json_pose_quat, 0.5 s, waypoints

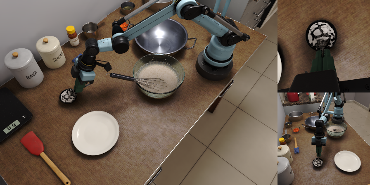R 600 117 48, 41 18 -89, 40 -92 0, 5. Camera 378 646 805, -3 -55 -84, -100 5 0
{"arm": {"position": [0.600, 0.117, 0.048], "rotation": [0.049, -0.952, -0.199, -0.225], "gripper": 0.005}}

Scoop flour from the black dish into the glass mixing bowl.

{"arm": {"position": [0.599, 0.116, 0.040], "rotation": [0.069, -0.924, -0.193, -0.322], "gripper": 0.000}}
